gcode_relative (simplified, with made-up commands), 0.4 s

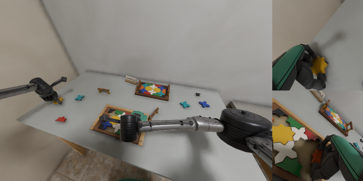R 384 46 15, 0 0 -100, 99 -17 0, 26, tips 16 19 107, 16 74 107, 7 45 62, -10 43 56, -22 42 51. L 520 599 4, 0 0 -100, -50 -86 0, 29, tips 16 -17 107, 16 -77 108, 6 -43 74, -10 -40 66, -22 -39 60. Base. Head 6 33. Camera 151 9 467, 75 9 -66, 10 -99 -1

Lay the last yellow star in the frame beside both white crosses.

T1 G91 G1 X6.3 Y-9.3 Z21.4 A0.0 B0.0 C0.0 S31.0
T1 M100 (thumb) -0.5 -3.2 1.1
T1 M100 (index) -1.1 3.6 1.2
T1 M100 (middle) 0.0 -1.3 9.4
T1 M100 (ring) 0.2 -4.6 5.7
T1 M100 (little) 0.5 -2.2 5.2
T2 G91 G1 X0.3 Y0.1 Z6.6 A0.0 B0.0 C0.0 S13.5
T2 M100 (thumb) 0.2 -9.5 -1.9
T2 M100 (index) 1.2 9.4 -2.8
T2 M100 (middle) 0.0 -0.1 -4.2
T2 M100 (ring) 0.1 0.0 -3.6
T2 M100 (little) 1.4 0.0 -4.2
